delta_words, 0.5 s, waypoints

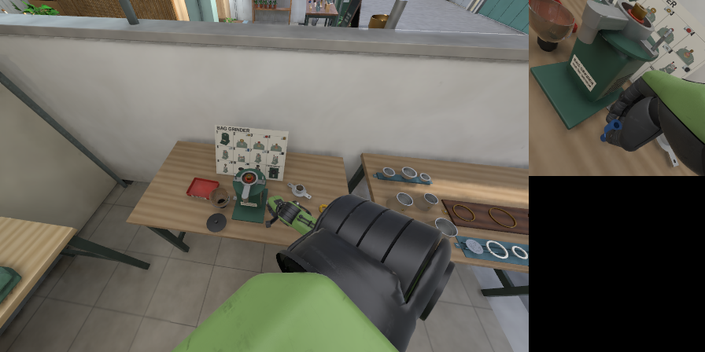R 41 763 356, -1 100 1, -32 -1 95, 9, tips 15 34 124, 24 57 126, 6 57 125, -10 43 56. Base. Head -40 53. Camera 893, 0 80 60, 100 0 0

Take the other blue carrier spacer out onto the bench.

R right 38 down 96 near 32 ccw 5 close 9t502513496i498493498m500495498r500499501 B500500500 E501500
